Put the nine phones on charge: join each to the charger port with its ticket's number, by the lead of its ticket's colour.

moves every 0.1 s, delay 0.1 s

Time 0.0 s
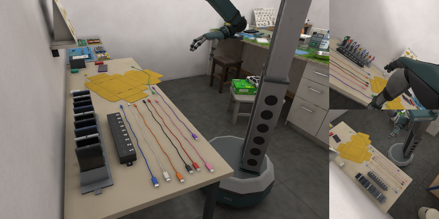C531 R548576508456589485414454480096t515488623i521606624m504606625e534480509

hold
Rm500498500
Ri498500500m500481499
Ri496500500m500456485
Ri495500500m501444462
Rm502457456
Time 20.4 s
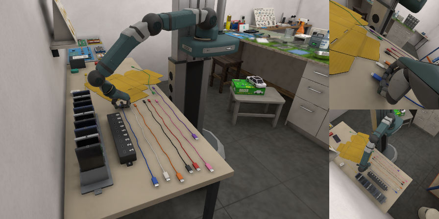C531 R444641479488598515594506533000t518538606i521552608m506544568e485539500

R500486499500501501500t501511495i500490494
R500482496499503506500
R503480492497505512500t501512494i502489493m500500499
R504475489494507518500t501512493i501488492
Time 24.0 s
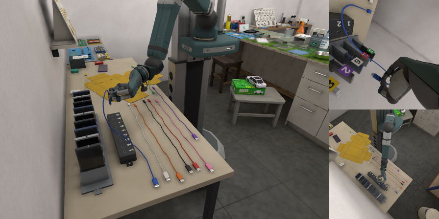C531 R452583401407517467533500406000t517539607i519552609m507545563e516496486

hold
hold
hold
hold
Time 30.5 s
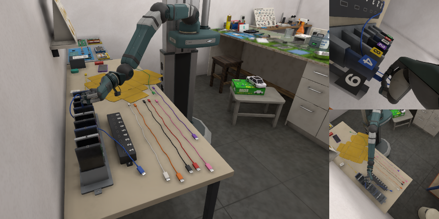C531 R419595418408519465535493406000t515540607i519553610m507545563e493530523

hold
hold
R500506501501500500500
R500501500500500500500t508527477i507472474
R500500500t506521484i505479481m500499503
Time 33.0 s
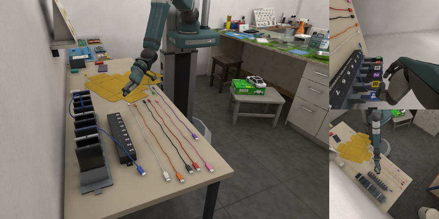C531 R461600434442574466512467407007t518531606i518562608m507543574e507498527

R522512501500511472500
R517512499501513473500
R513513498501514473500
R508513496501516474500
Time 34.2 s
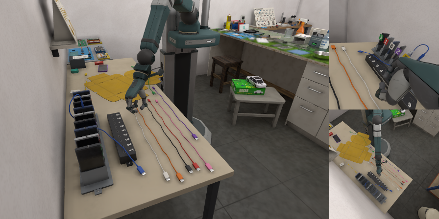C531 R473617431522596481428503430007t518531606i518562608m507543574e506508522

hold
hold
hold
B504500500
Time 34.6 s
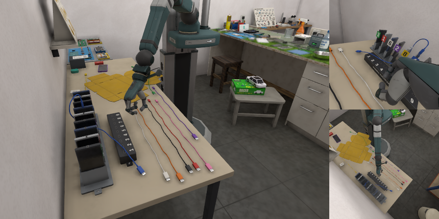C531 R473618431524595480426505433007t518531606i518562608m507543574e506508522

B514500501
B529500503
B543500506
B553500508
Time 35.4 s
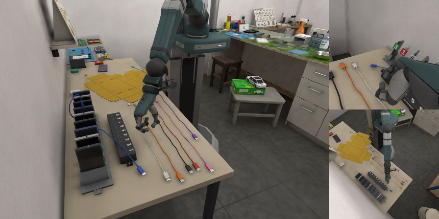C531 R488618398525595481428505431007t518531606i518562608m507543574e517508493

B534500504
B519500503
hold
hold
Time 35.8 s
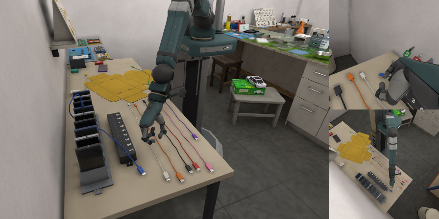C531 R494618385525595482429505430007t518531606i518562608m507543574e523508478

hold
hold
hold
hold
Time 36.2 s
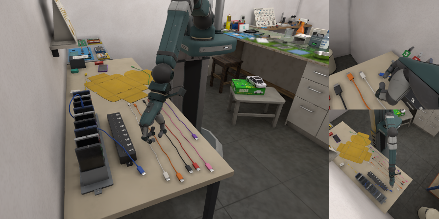C531 R494618386525595481429505430007t518531606i518562608m507543574e523508479

R494497507502496504500
R489494514505491507500
R485492518507488509500
R484492519507487510500
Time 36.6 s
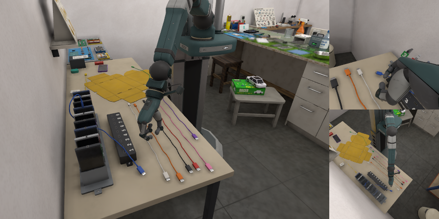C531 R490616390519597488434504425007t518531606i518562608m507543574e522506480

R487493516506489508500
R490495512505492506500
R494497507503495503500
hold
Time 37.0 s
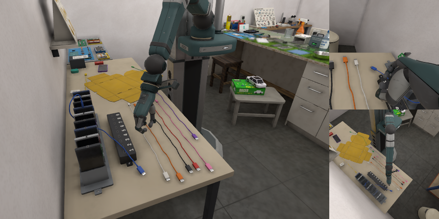C531 R485614397509600498446503416007t518531606i518562608m507543574e520502483

hold
R500500500500500500500
B501500501
B509500505
B521500511
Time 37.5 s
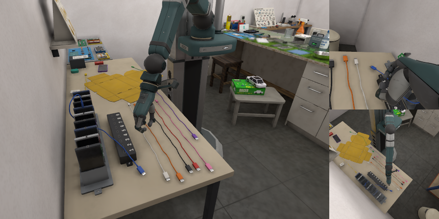C531 R485614396509600498447503415007t518531606i518562608m507543574e520502483

B528500515
B523500513
hold
hold
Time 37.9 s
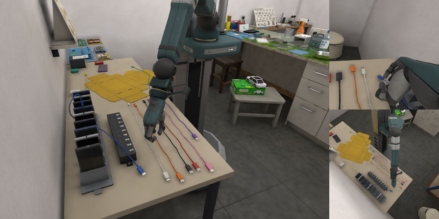C531 R495614384509600499450504414007t518531606i518562608m507543574e527502473

hold
hold
hold
R500500500
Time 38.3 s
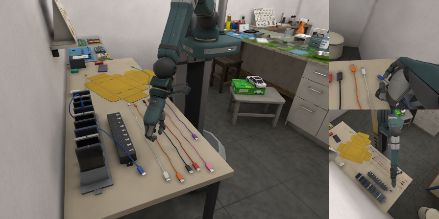C531 R494614385509600499450503414007t518531606i518562608m507543574e527502473

hold
hold
R492507495
R483513490500500501500
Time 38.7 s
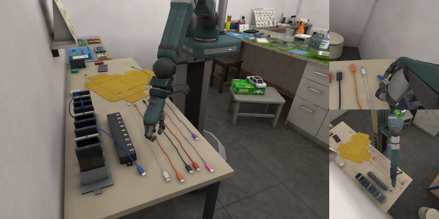C531 R494614385509600498449503414007t518531606i518562608m507543574e526502473

R475520485501501501500
R471524483501501501500
R471526483
R473526485500500502500
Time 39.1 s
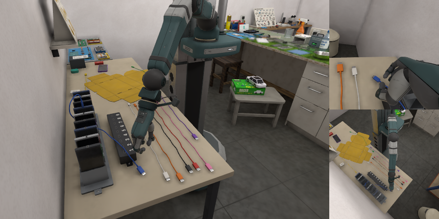C531 R482625377508600500448504414007t518531606i518562608m507543574e521520469

R481525490
R491524495
R497520498
R499516500
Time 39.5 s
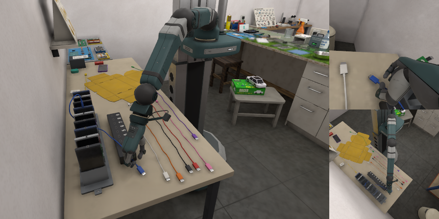C531 R477634374506600500448504414007t518531606i518562608m507543574e519532467

R499511500
R500507500500500500500
R500503500
hold
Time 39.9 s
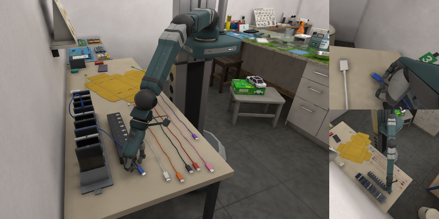C531 R476638374506600500448503414007t518531606i518562608m507543574e518537467

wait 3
Rt500504500i501495500
hold
Ri500494500
Rt499503500i500494500
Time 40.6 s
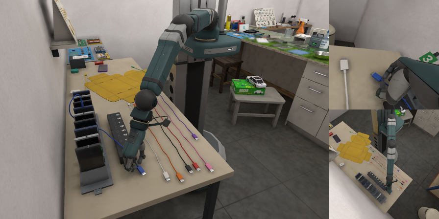C531 R476638374506600500448503414002t518534606i519558608m507543574e518537467

Ri500494499
Rt500502500i501494499
Rt500497500i501495499
Rt500499500i500499500
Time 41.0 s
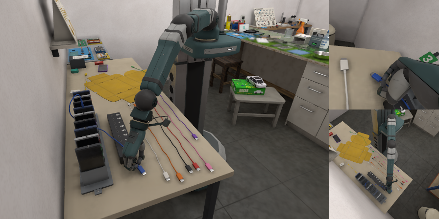C531 R476638374506600500448503414000t517536607i519552608m507543574e518537467

Rt501511494i502491493m500500499
Rt502520489i503485488m500500497
Rt503523485i504481484
Rt504523485i505480484m500500497
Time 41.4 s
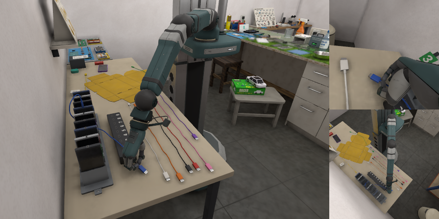C531 R476638374506600500448503414000t517536607i519551608m507543573e518537467

R499499501t504523484i505480483m500500497
Rt504524484m500500497
Ri505479482m500500497
hold
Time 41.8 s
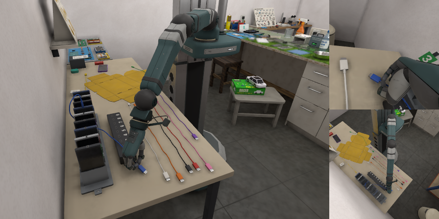C531 R476638375506600500448503414000t517536607i519551608m507544569e518537467

Rt503524483m500500497
hold
R500499500
R500498500t504525482m500501497
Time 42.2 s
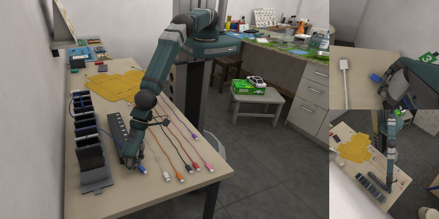C531 R476638375506600500448503414000t517536608i519551608m507544566e518537467

R500497500
R500495500
R500490500
R500485500500499501500
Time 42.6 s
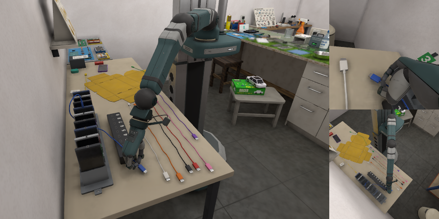C531 R476636375506600500448503414000t517537608i519551609m507545563e518534467

R500481503499495504500
R500478506498491509500
R499474510497487513500
R499471513497485516500
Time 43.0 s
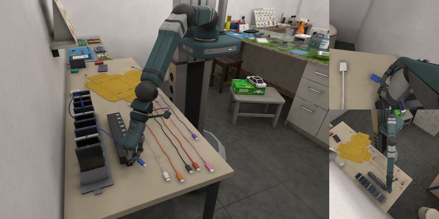C531 R476628376497600498457497410000t517537608i519551609m507545563e519522469

R498471516498485518500
R497474518498485519500
R497476520498486520500
R496478522499487520500
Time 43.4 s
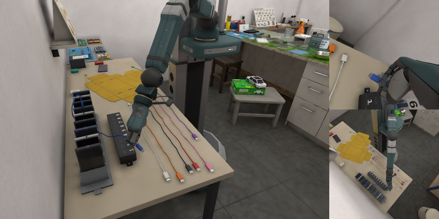C531 R474616383471595490481484403000t517537608i519551609m507545563e520506474

R495480524499488521500t504526481i506478480
R494483525500489522500t504527479i506477478
R494485526500490522500t505529476i507475475
R493487527500491522500t505530475i507474474
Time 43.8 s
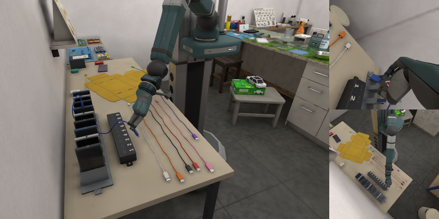C531 R471608392448583482502480402000t517537608i519551609m507545563e521499478

R492488528501492523500
R492488529502493524500
R492488529502494524500t505530474
R492489528502495523500
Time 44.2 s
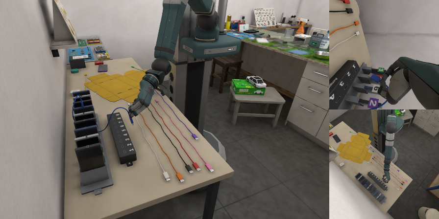C531 R467600405423558473522485404000t517537608i519551609m507545563e520493482

R492490526502497522500
R492491524502498521500
R493493519502499517500
R495495514501500512500
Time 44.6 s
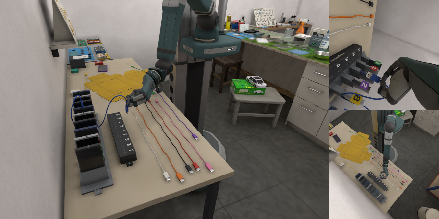C531 R464595414411535470530495405000t517537608i519551609m507545563e518493484

R497497507501500506500
hold
hold
hold
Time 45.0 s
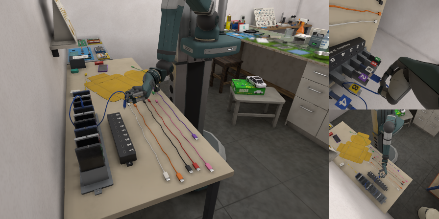C531 R462594417408525470531500405000t517537608i519551609m507545563e517493484

R494512495503501496500
R488525489506502492500
R484534484508502489500
R483537483509502489500
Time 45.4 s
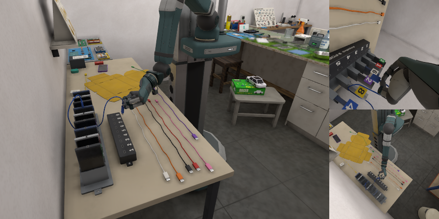C531 R459601414410533473529503404000t517537608i519551609m507545563e515496483

R486536486507502491500
R491532490504501494500
R496524493
R499516496
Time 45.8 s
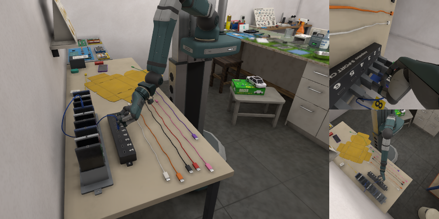C531 R453616409413545479527508404000t517537608i519551609m507545563e512506479

R500508498
hold
hold
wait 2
R501501500
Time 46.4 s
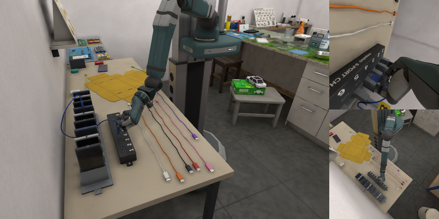C531 R453619408413545479528508404000t517537608i519551609m507545563e511510478

R501502501
R501504501
R500504500
R500504500
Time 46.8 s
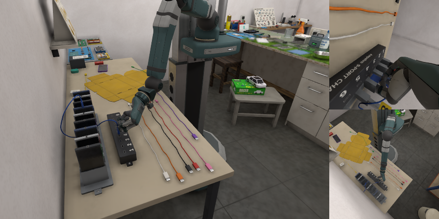C531 R453621409413546479528508404000t517537608i519551609m507545563e511511478

R500504500
R500504500
R500503500
hold
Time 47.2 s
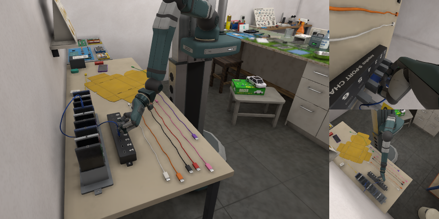C531 R453622409413545479528508404000t517537608i519551609m507545563e510512477

hold
R500504501
R500506501
R501507501
R501509501
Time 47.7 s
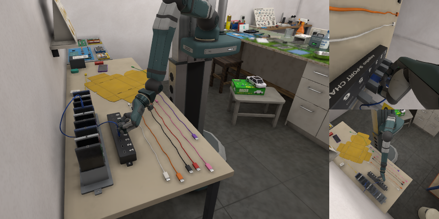C531 R453623409413545479528508404000t517537608i519551609m507545563e510513477

R501510501
R501511502501500499500
R500509501
hold
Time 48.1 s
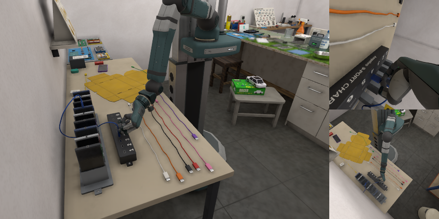C531 R454624409413545479528508404000t515538608i519551609m507545563e510514477

hold
R500503501
R500500500t507530475
R500499500500500500500t506524483i505480482m500500502
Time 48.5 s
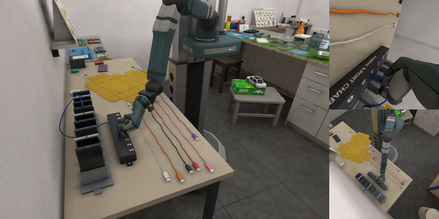C531 R454624409414546479528508404000t515538608i519551609m507545563e510514477

Rt503509493i501496494m500499504
Rt502496499i499509499m499499509
Rt502493500i499512499m499499506
Rt501492501i498512500
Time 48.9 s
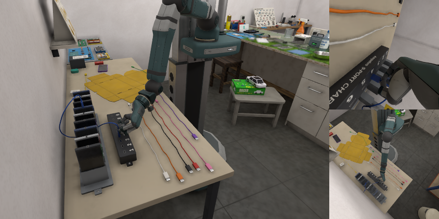C531 R454624409414546479528508404000t517538607i519553607m507544567e510514477

Rt500496500i499506501m500500502
Ri500501500m500500502
Rm500500502
R503500501m500500502
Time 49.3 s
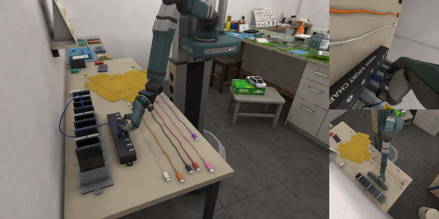C531 R454624409414546479528508404007t518531607i518563608m506543572e510514477

R507499504i500499500m500500502
R516493512500499500500
R523487521503498500500
R525482530511496500500
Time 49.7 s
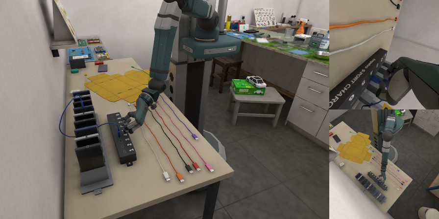C531 R459622412414546478529509405006t517531607i518563608m506543574e511511477

R521481537520494500500
R512484538526492500500
R504487536528491499500
R500488534529490497500
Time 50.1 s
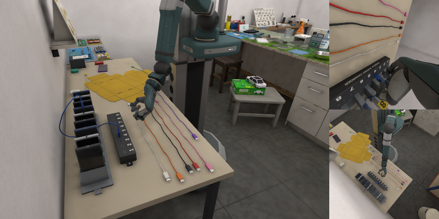C531 R466615430416552485539540417006t517531607i518563608m506543574e516491486

R499488535529489496500
R499490535528488495500
R498492535527487493500
R495495534526486491500
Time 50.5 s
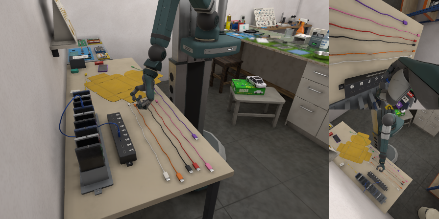C531 R466611444421561493555565448006t517531607i518563608m506543574e518482494

R493499535525486489500
R491503534524486486500
R489507534523485484500
R487512534521485482500
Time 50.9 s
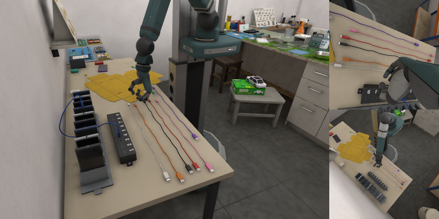C531 R464612459435576501575565486006t517531607i518563608m506543574e513483497

R486516533518486480500
R485518532516486478500
R485520531513487477500
R485520529510489476500
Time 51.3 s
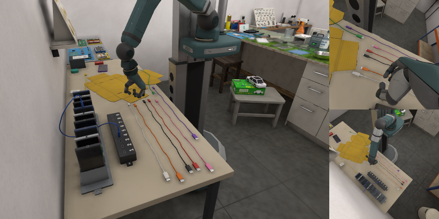C531 R458620474460591510591538517006t517531607i518563608m506543574e500497497

R487519526508490477500
R490515521505492480500
R494511515503495486500
R498506507502498493500
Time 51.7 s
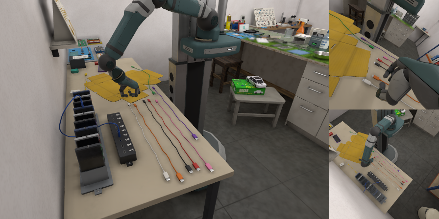C531 R454627484487598515595508531006t517531607i518563608m506543574e489513499

hold
R500500498500500500500
hold
hold
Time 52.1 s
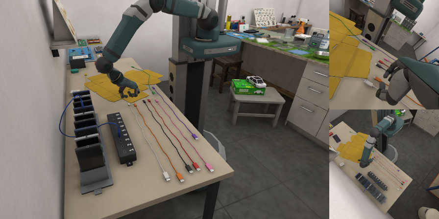C531 R454628484489598515595506531006t517531607i518563608m506543574e488515499

R500510503500502500500
R499520506501503501500
R498525507501503501500
R498525505
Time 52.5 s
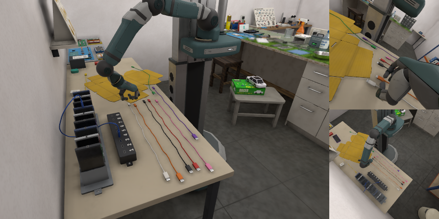C531 R453633486488598517596506528006t517531607i518563608m506543574e487518499

R499521503500501500500
R500515501
R500510500
R500506500
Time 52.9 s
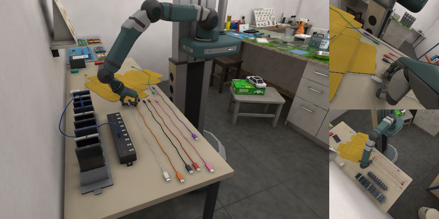C531 R453641487489598517596506527006t517531607i518562607m506543574e485526499

R500506500
hold
Ri499501503
hold
R500503499
